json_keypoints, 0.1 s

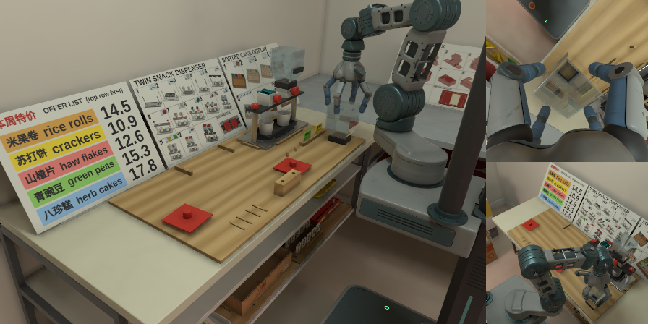R 383 -205 151, 0 -1 -100, 100 1 0, 107, tips 0 -63 157, 63 0 157, 0 63 157, -63 0 157. Base. Camera -143 1101 607, 53 -71 -45, -80 -61 2
{"arm": {"points": [383.1, -204.6, 271.3, 319.3, -205.8, 151.4, 446.7, -204.7, 151.3], "thumb": [0.0, -63.0, 157.0], "index": [63.4, 0.0, 157.5], "middle": [0.0, 63.4, 157.4], "ring": [-62.8, 0.0, 157.2]}, "base": [0.0, 0.0, 0.000]}

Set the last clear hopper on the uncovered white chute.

{"arm": {"points": [383.0, -204.5, 271.5, 331.2, -205.6, 151.5, 434.6, -204.7, 151.4], "thumb": [0.0, -49.5, 157.0], "index": [51.1, 0.0, 157.5], "middle": [0.0, 51.1, 157.4], "ring": [-50.5, 0.0, 157.2]}, "base": [0.1, 0.0, 0.000]}
